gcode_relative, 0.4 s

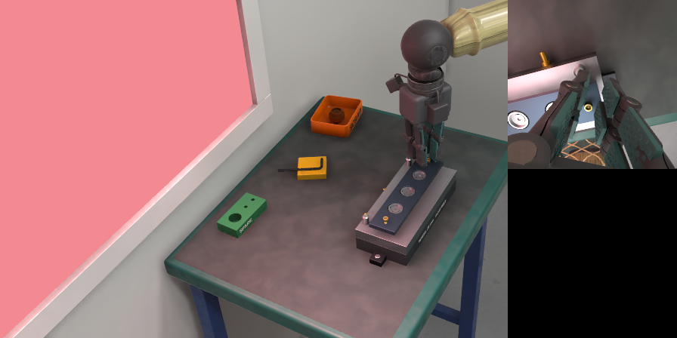R 732 -96 890, 0 0 -100, -34 -94 0, 18. Camera 120 808 1746, 61 -48 -62, -69 -71 -13

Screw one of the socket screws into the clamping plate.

G91 G1 X-0.3 Y10.6 Z0.0 A0.1 B0.0 C43.0 S17.8
